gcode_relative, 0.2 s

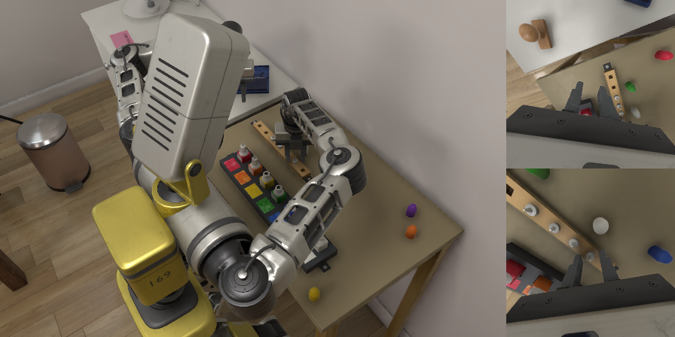R 424 131 38, 0 0 -100, 81 -59 0, 31. L 378 360 130, 0 0 -100, 82 -57 0, 28. Base. Camera -85 -517 962, 32 56 -76, 83 -55 -6

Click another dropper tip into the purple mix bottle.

T1 G91 G1 X0.1 Y0.0 Z-7.0
